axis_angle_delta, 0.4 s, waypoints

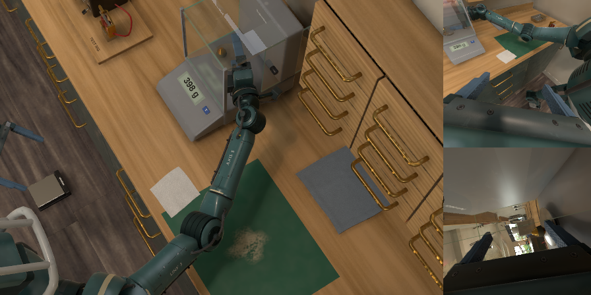R 792 -339 1066, 92 40 -6, -5 -2 -100, 109. L 342 48 1147, 5 -81 -59, -99 2 -12, 110. Camera -175 -531 2667, 39 9 -91, 23 -97 0

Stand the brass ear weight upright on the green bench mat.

right position: -1.4 -1.9 -0.3; rotation: -0.28 0.96 -0.09 0.7; gripper: 11.0
left position: 0.0 0.0 0.0
